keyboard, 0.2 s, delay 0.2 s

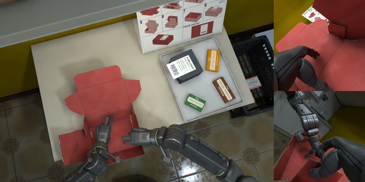R -16 908 -9, -31 95 0, -95 -31 2, 48, tips 12 9 104, 20 70 105, 5 70 106, -8 34 55, -18 33 50. L -126 1025 45, 3 95 32, -11 32 -94, 81, tips 11 10 102, 20 -89 104, 5 -90 105, -8 -34 56, -18 -33 50. Base. Camera 1052, 0 98 21, 100 0 0

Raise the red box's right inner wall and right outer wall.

R> d20 r2 w5 j2 x3
